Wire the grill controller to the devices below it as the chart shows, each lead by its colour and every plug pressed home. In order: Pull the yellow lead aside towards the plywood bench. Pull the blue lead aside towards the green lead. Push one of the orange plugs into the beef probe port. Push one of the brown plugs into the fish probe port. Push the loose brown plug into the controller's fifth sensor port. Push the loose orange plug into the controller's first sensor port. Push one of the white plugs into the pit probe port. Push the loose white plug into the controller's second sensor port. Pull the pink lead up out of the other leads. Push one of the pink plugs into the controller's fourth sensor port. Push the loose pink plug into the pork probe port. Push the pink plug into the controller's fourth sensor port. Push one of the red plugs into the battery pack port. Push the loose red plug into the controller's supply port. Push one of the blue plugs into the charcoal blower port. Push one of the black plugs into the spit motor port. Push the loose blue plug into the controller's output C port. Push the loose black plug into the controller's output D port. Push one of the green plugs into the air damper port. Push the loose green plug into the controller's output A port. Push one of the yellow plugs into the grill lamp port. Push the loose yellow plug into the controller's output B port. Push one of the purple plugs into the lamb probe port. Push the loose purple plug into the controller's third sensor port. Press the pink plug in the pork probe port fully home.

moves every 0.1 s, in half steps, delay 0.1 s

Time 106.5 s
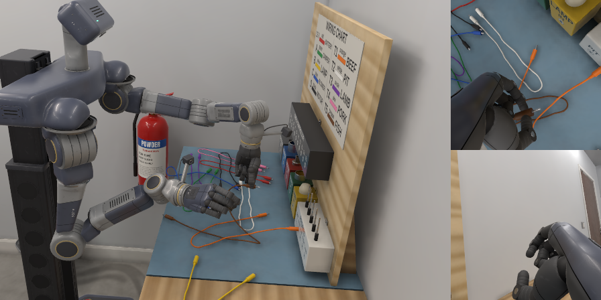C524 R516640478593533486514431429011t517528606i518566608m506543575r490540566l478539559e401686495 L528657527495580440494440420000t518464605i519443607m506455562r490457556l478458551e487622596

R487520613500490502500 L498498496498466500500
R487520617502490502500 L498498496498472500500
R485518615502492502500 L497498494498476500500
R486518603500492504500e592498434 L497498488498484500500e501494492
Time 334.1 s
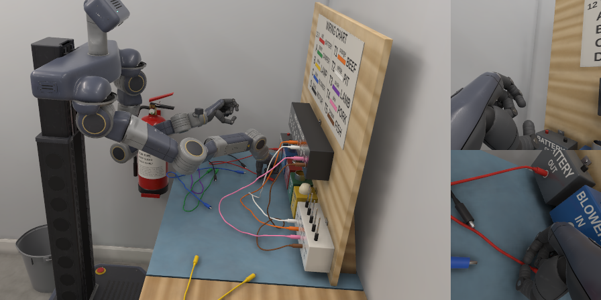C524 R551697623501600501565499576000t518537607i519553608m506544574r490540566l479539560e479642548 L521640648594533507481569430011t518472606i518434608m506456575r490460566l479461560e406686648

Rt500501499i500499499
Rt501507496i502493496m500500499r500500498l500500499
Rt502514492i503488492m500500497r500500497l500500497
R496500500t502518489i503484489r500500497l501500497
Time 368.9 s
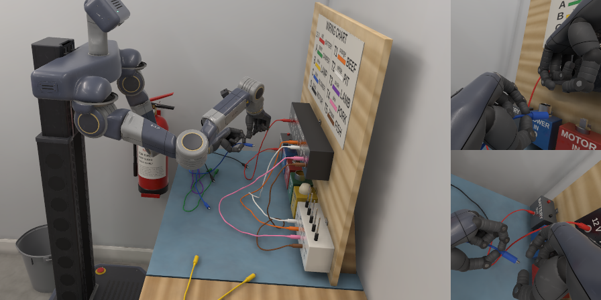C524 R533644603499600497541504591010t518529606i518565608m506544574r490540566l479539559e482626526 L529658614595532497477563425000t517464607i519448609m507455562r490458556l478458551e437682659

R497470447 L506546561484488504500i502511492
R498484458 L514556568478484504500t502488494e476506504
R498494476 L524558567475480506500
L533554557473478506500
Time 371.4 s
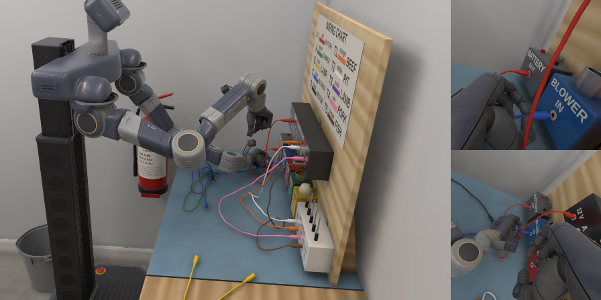C524 R533639593499600497541504591010t518529606i518565608m506544574r490540566l479539559e481623519 L560686635588545513505518402000t517464607i519448609m507455562r490457556l478458551e459671652

L502492500
L502492500t503482489i504517487
L504494500t503480487i504519485
L506496501
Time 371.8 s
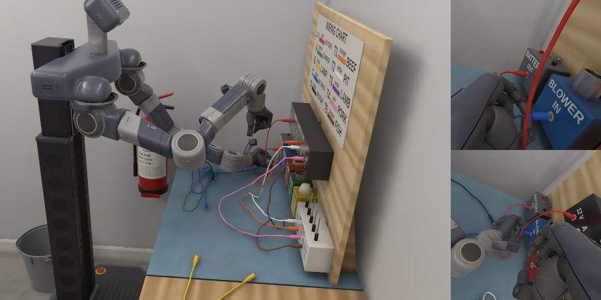C524 R533639593499600497541504591010t518529606i518565608m506544574r490540566l479539559e481623519 L561685635588545513505518402000t517463607i519448609m507455562r490457556l478458551e459671652

hold
hold
hold
L510498501
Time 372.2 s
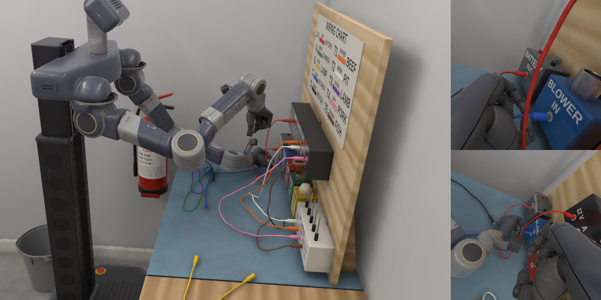C524 R533639593499600497541504591010t518529606i518565608m506544574r490540566l479539559e481623519 L561685635588545513505518402000t517463607i519448609m507455562r490457556l478458551e460671652

L514498499
L518496498
L522496498
L524496498
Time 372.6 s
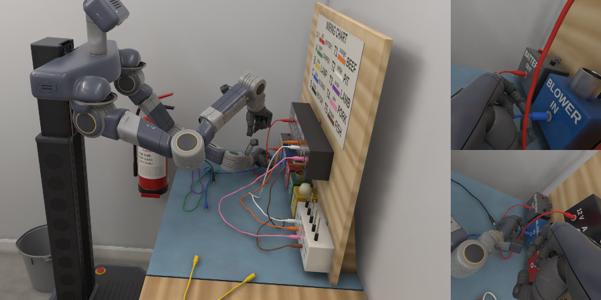C524 R533639593499600497541504591010t518529606i518565608m506544574r490540566l479539559e481623519 L562685635588545513506518402000t516463606i519447609m507455562r490457556l478458551e461670651

L520498498
L520500500
L520500500
hold
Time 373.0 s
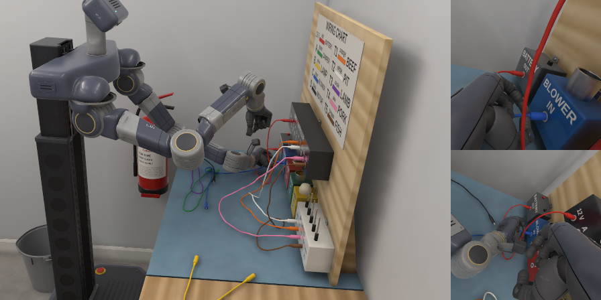C524 R533639593499600497541504591010t518529606i518565608m506544574r490540566l479539559e481623519 L563685634588545513506518402000t515463605i519447609m507455562r490457556l478458551e462669650

hold
hold
hold
L508498501t505483491i504517488m500500501
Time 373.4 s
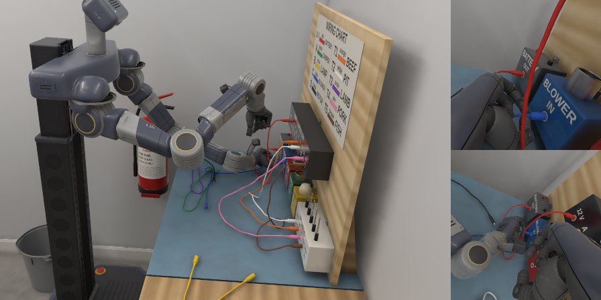C524 R533639593499600497541504591010t518529606i518565608m506544574r490540566l479539559e481623519 L563685634588545513506518402000t515463605i519446609m507455562r490457556l478458551e462669650

L498498502t503493497i501507494m500501505r500501502l501502502e499502510
L496498504t503503501i500494498m500501507r500502507l501502506
Lt502508501i499489499m500501510r500502509l501502508
Lt502509502i499488500m499500508r500501507
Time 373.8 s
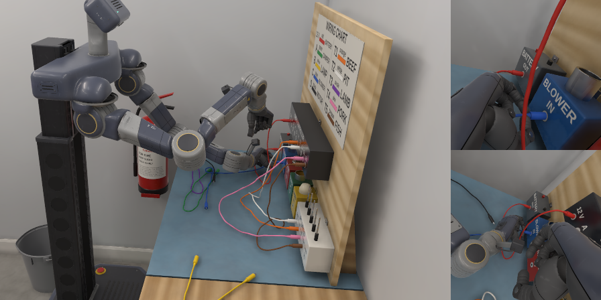C524 R534639593498600497542504591010t518529606i518565608m506544574r490540566l479539559e481623519 L563685634588545512505518402000t517464606i519444607m507456568r490459561l479460555e461670652

L496496502t500506501i499493501m499500507r500501505l500501502
L488490499t500502500i500498500m499500505r500500504l500500501
L480484494502500500500t500500499i500501500
L475480490512498499500
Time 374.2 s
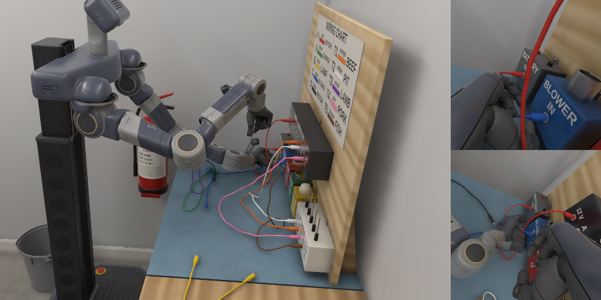C524 R533639593499600497541504591010t518529606i518565608m506544574r490540566l479539559e481623519 L562684634588545513505518402011t518471607i518434608m506457575r490460567l479461559e461670652

L471476483524496498500m501500499r500500499
L466470475536498499500r500500498
L461466470544502500500m500500498e505496494
L449458461548506502500e498500504
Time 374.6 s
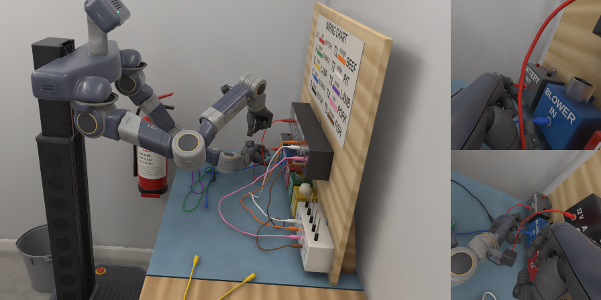C524 R533639593499600497541504591010t518529606i518565608m506544574r490540566l479539559e481623519 L556678631588542521507534406010t518471606i518435608m506457576r490460568l479461560e460671651

L438450454548512502500r500500499e489508511
L426446451540518504500e478516522
L418440452532524505500t500501500i500499500e464524525
L414438458520528506500
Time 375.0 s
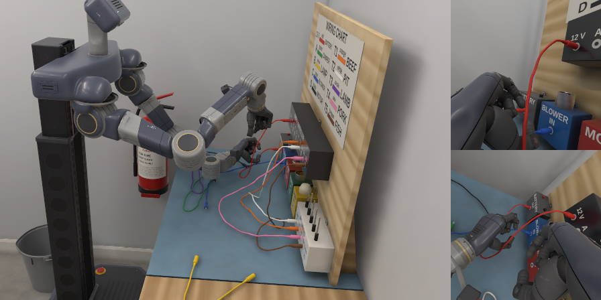C524 R533639593499600497541504591010t518529606i518565608m506544574r490540566l479539559e481623519 L543668622590535527498564423010t518471606i518436608m506457574r490460566l479461560e457673654

L413438466510530503500
L416442474504532502500e447522529
L421448481498530502500e447520529
L435458490494526499500e450516521
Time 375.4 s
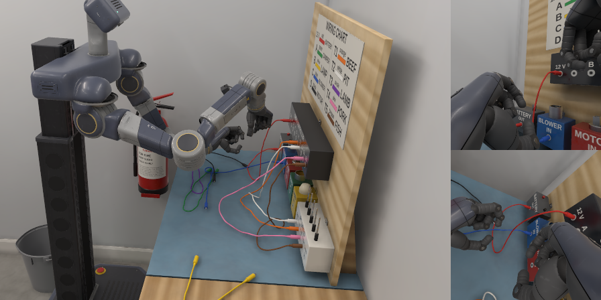C524 R533639593499600497541504591010t518529606i518565608m506544574r490540566l479539559e481623519 L524655613592537510479570432011t518472606i518435608m506457574r490460566l479461560e446679660

L450468495494520497500
L472482497496512498500
hold
hold
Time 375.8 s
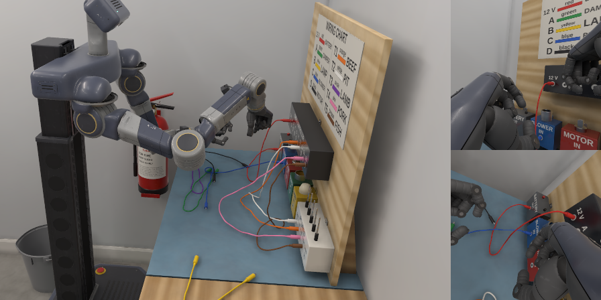C524 R533639593499600497541504591010t518529606i518565608m506544574r490540566l479539559e481623519 L514648611593537494468568434011t518472606i518435608m506457574r490460566l479461560e436682664

hold
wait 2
L498498502
hold
L498498502
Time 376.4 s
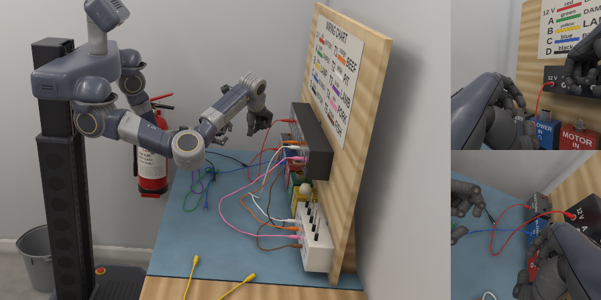C524 R533639593499600497541504591010t518529606i518565608m506544574r490540566l479539559e481623519 L514648611593537494469568434011t518472606i518435608m506457574r490460566l479461560e436682664

hold
hold
L498476504500498496500
R496502500 L499448508501498492500
R492524497500502500500 L499424512499498490500e546484498
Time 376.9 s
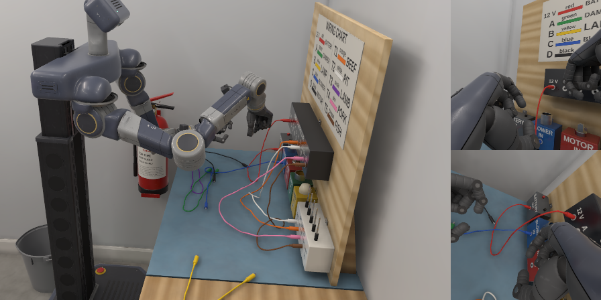C524 R533639593499600497541504591010t518529606i518565608m506544574r490540566l479539559e481623519 L514644612594535495471569434011t518472606i518435608m506457574r490460566l479461560e437681664

R486550499500504500500 L501408514499498488500e560476498
R480578504502504500500 L501396514499498486500e567468494
R476594516502506500500 L501390516499498484500e569462492
R476600540500508498500 L499392516499498484500e567460490
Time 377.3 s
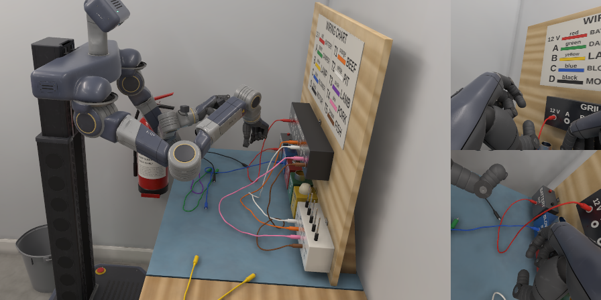C524 R530652593498600497544503590010t518529606i518565608m506544574r490540566l479539559e478630516 L515623615597526496478571433011t518472606i518435608m506457574r490460566l479461560e449676662

R480594566502508498500 L499400516499498484500e561460490
R486580589502508498500 L499420514501498488500e549464492
R497564602502508498500 L499440510501498490500e535472495
R506546611502508498500 L499466506
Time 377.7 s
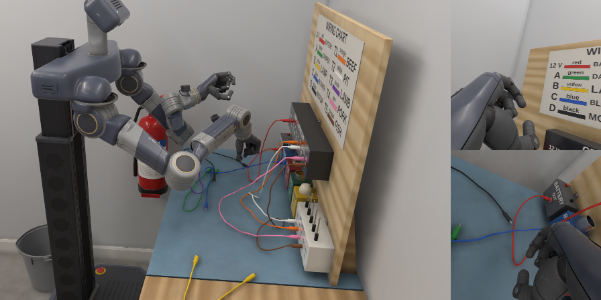C524 R527673612499600499550502587010t518529606i518565608m506544574r490540566l479539559e477642526 L515602618599516497487573433011t518472606i518435608m506457574r490460566l479461560e464666660

R516534614502510498500
R524522605502510498500
R532512591502508498500e512472589
R532504567
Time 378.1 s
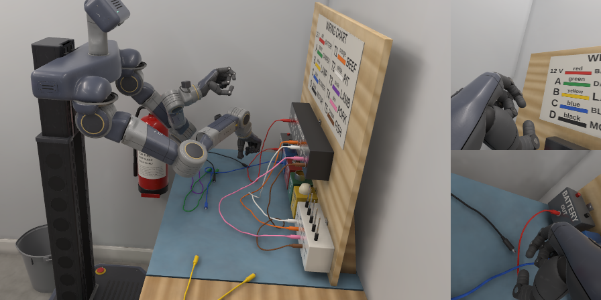C524 R533680635499600499555501583010t518529606i518565608m506544574r490540566l479539559e481639546 L515601619599515498487573433011t518472606i518435608m506457574r490460566l479461560e465666659

R528500545
R516498522
hold
L496498498
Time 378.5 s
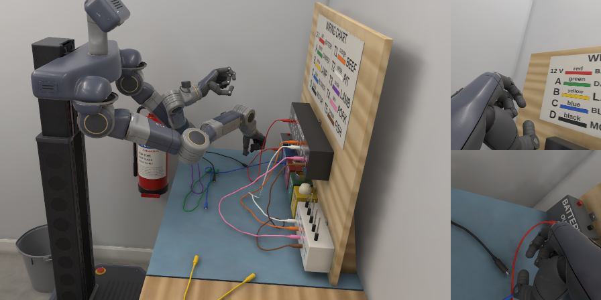C524 R537680642499600500556501583010t518529606i518565608m506544574r490540566l479539559e481636554 L515601619599515498488573433011t518472606i518435608m506457574r490460566l479461560e465666659

hold
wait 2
R498498500 L498498498
L498498496
hold
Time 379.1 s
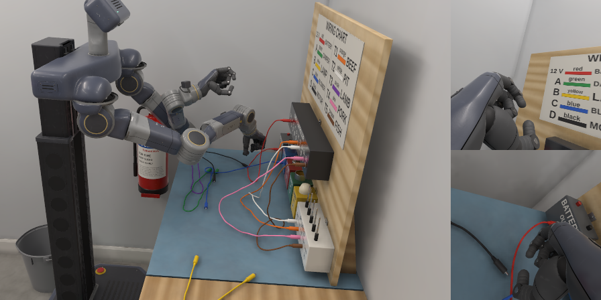C524 R537680641500600500556500583010t518529606i518565608m506544574r490540566l479539559e481636554 L515601619599515498487573433011t518472606i518435608m506457574r490460566l479461560e465666659

hold
hold
R496512502
R491526505500498498500
R489540507
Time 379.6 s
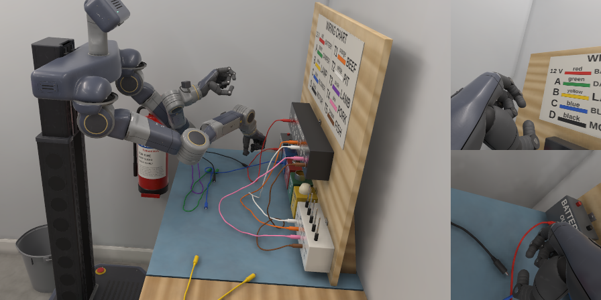C524 R537681642500600500556500583010t518529606i518565608m506544574r490540566l479539559e481636554 L515601618599515498488573433011t518472606i518435608m506457574r490460566l479461560e465666659

R491548505500498500500
R496548504500498500500
R496542502
R496532500
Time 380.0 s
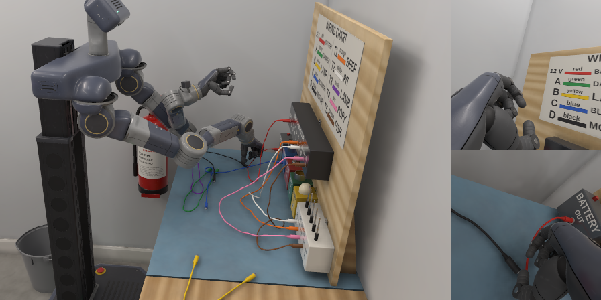C524 R535691643500600500554500584010t518529606i518565608m506544574r490540566l479539559e479641556 L515601618599515498487573433011t518472606i518435608m506457574r490460566l479461560e465666659

R498524498
R498516498
R498510498
R498504498
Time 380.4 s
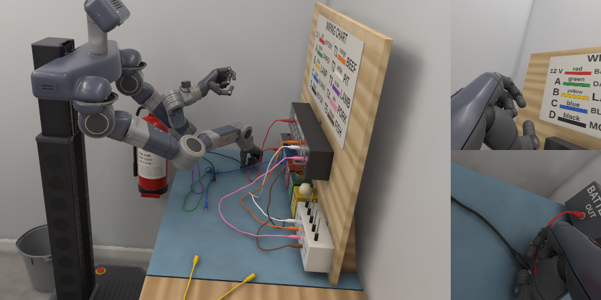C524 R535697643500600500554500584010t518529606i518565608m506544574r490540566l479539559e477643557 L515601618599515498487573433011t518472606i518435608m506457574r490460566l479461560e465666659

hold
Rt500504500i500496500
Rt500505500i501495500
hold
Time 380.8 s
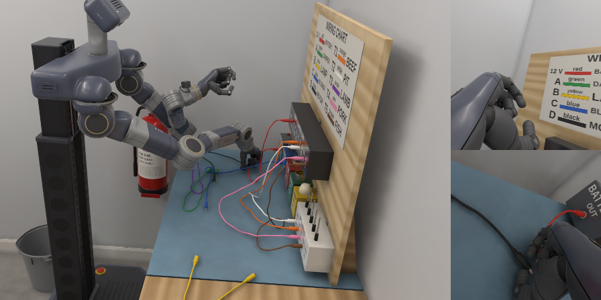C524 R535697643500600500554500584009t518530606i518564608m506544574r490540566l479539559e477643557 L515601618599515498488573433011t518472606i518435608m506457574r490460566l479461560e465666659

Ri501495500
R496500500i500495500
Rt500500499i500498499
Rt501508496i501492496m500500498r500500497l500501498
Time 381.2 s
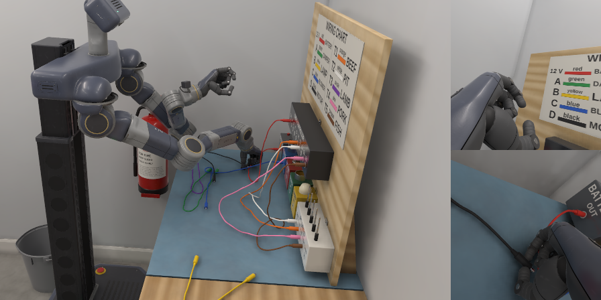C524 R535697643500600500554500584002t517534607i519558608m506544574r490540566l479539559e477643557 L515601618599515498488573433011t518472606i518435608m506457574r490460566l479461560e465666659

Rt502515492i503486492m500500497l500500497
Rt502516491i503485491m500500497r500500497
Rt502516491i503486492m500500497r500500497l501500498
Rm500500497r500500497l501501498
